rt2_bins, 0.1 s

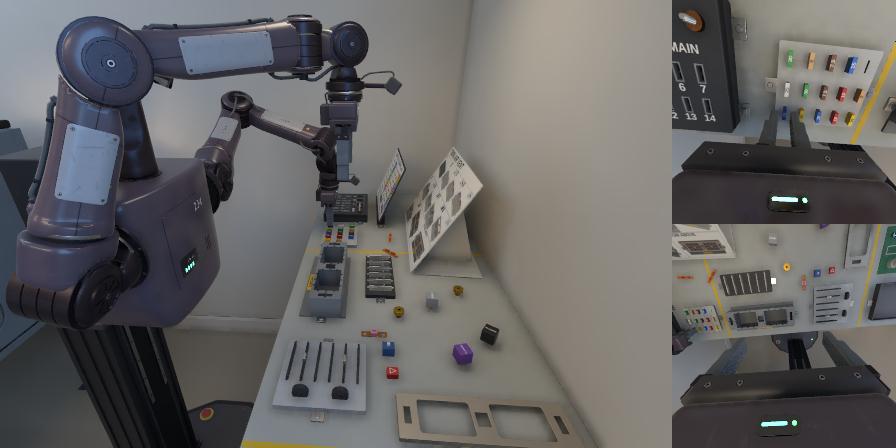R 437 80 355, 0 0 -100, 0 -100 0, 110. L 355 493 40, 0 0 -100, 1 -100 0, 17. Base. Camera 481 -571 536, -9 90 -43, 100 9 -2

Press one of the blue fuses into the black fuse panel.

0 128 128 128 128 128 128 0 128 128 126 128 128 128 217 128 128 128
